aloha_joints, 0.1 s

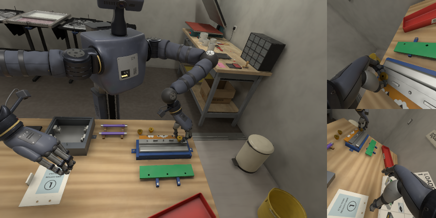R joints 80 116 -76 118 119 -62 -39, 329 -461 197, 0 0 -100, 80 60 0, 96, tips 15 -12 123, 21 106 124, 4 106 125, -13 107 122, -28 104 102. L joints 95 18 -112 114 52 -84 117, 485 26 68, 0 -1 -100, -97 -23 0, 19, tips 15 -29 124, 23 -65 125, 6 -63 124, -10 -43 56, -22 -42 51. Torso joints 708. Base. Camera 733 -496 670, -46 64 -61, 74 66 13
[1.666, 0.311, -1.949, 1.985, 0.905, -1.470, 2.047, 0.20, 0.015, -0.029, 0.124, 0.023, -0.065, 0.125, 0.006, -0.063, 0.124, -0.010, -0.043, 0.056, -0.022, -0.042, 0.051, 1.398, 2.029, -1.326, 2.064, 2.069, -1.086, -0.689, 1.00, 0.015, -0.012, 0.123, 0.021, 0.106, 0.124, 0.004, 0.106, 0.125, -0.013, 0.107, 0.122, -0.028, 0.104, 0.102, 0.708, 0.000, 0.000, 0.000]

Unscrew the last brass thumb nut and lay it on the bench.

[1.619, 0.164, -1.893, 1.805, 1.108, -1.738, 2.413, 0.05, 0.019, -0.045, 0.119, 0.022, -0.056, 0.122, 0.006, -0.058, 0.122, -0.010, -0.043, 0.056, -0.021, -0.041, 0.051, 1.397, 2.027, -1.330, 2.062, 2.069, -1.083, -0.690, 1.00, 0.015, -0.012, 0.123, 0.021, 0.106, 0.124, 0.004, 0.106, 0.125, -0.013, 0.107, 0.122, -0.028, 0.104, 0.102, 0.709, 0.000, 0.000, 0.000]
